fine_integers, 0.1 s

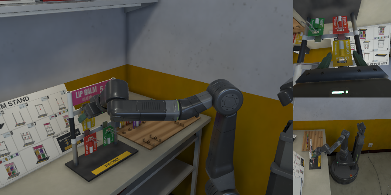R 549 248 218, 75 -5 -66, 7 100 0, 69. Base. Camera -225 885 708, 56 -73 -38, -79 -61 1
54906,24848,21816,791,22853,-345,6863,0,0,0

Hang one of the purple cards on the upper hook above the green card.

54643,24843,22036,797,22847,-337,6863,3,7,1
